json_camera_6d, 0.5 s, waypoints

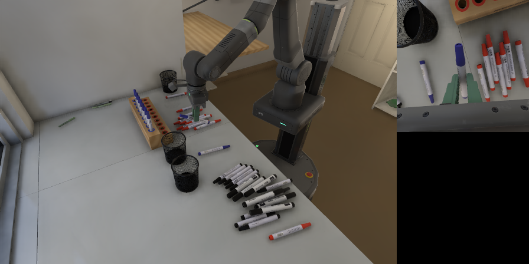R -11 -60 958, -2 79 62, -26 -60 75, 12. Base. Camera 1503, -4 -76 -65
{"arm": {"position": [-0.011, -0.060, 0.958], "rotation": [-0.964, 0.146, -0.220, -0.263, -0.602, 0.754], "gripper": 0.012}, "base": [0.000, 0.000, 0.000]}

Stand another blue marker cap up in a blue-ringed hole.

{"arm": {"position": [-0.131, -0.143, 0.995], "rotation": [-0.804, -0.297, -0.515, -0.258, -0.607, 0.752], "gripper": 0.000}, "base": [0.000, 0.000, 0.000]}
